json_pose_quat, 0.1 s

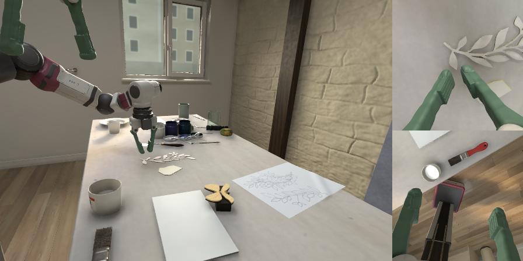R 527 2 366, 0 0 -100, 0 -100 0, 100. L 421 369 59, 2 4 -100, 62 78 4, 13. Camera 850 -233 346, -35 89 -28, 93 37 4
{"right": {"position": [0.527, 0.002, 0.366], "rotation": [0.000, 1.000, 0.000, 0.000], "gripper": 0.100}, "left": {"position": [0.421, 0.369, 0.059], "rotation": [0.004, 0.330, 0.944, 0.022], "gripper": 0.013}}

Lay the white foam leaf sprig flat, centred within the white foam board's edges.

{"left": {"position": [0.422, 0.369, 0.046]}}
